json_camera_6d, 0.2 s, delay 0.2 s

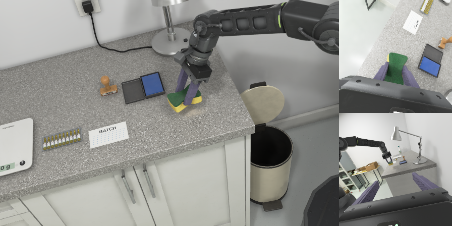R 598 -388 1295, -88 47 1, -32 -62 72, 110. L 45 -55 1234, -24 70 67, -44 -69 57, 44. Camera 1876, -15 -66 -73
{"right": {"position": [0.598, -0.388, 1.295], "rotation": [-0.340, -0.631, -0.698, -0.320, -0.620, 0.716], "gripper": 0.110}, "left": {"position": [0.045, -0.055, 1.234], "rotation": [-0.866, 0.162, -0.474, -0.442, -0.693, 0.570], "gripper": 0.044}}

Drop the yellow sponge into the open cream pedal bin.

{"right": {"position": [0.598, -0.388, 1.295], "rotation": [-0.339, -0.630, -0.699, -0.321, -0.621, 0.715], "gripper": 0.110}, "left": {"position": [0.113, -0.102, 1.252], "rotation": [-0.886, 0.170, -0.431, -0.411, -0.717, 0.562], "gripper": 0.042}}
